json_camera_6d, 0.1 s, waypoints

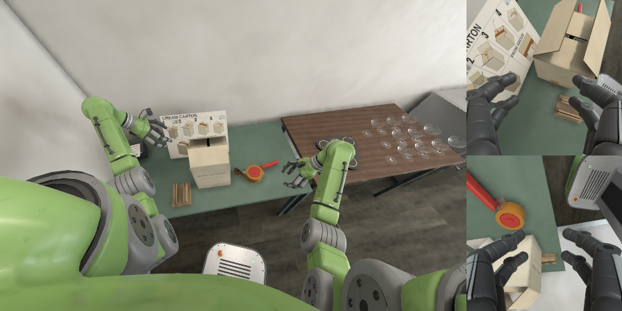R 263 108 749, -47 48 74, -4 82 -57, 50, tips 18 -33 146, 18 33 147, -18 33 147, -18 -33 147. L -326 -93 738, 51 25 82, 47 73 -51, 76, tips 18 46 146, 18 -46 146, -18 -46 147, -18 46 147. Base. Head 12 55. Camera 928, 1 -57 -82
{"right": {"position": [0.263, 0.108, 0.749], "rotation": [0.881, 0.297, 0.368, -0.041, 0.823, -0.567], "gripper": 0.050, "thumb": [0.018, -0.033, 0.146], "index": [0.018, 0.033, 0.147], "middle": [-0.018, 0.033, 0.147], "ring": [-0.018, -0.033, 0.147]}, "left": {"position": [-0.326, -0.093, 0.738], "rotation": [0.723, -0.642, -0.254, 0.466, 0.726, -0.506], "gripper": 0.076, "thumb": [0.018, 0.046, 0.146], "index": [0.018, -0.046, 0.146], "middle": [-0.018, -0.046, 0.147], "ring": [-0.018, 0.046, 0.147]}, "base": [0.000, 0.000, 0.000], "head": [0.211, 0.962]}

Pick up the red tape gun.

{"right": {"position": [0.268, 0.106, 0.754], "rotation": [0.879, 0.310, 0.362, -0.052, 0.817, -0.574], "gripper": 0.050, "thumb": [0.018, -0.033, 0.146], "index": [0.018, 0.033, 0.147], "middle": [-0.018, 0.033, 0.147], "ring": [-0.018, -0.032, 0.147]}, "left": {"position": [-0.321, -0.096, 0.742], "rotation": [0.725, -0.642, -0.250, 0.466, 0.724, -0.508], "gripper": 0.077, "thumb": [0.018, 0.046, 0.146], "index": [0.018, -0.046, 0.146], "middle": [-0.018, -0.046, 0.147], "ring": [-0.018, 0.047, 0.146]}, "base": [0.056, -0.053, 0.147], "head": [0.208, 0.960]}
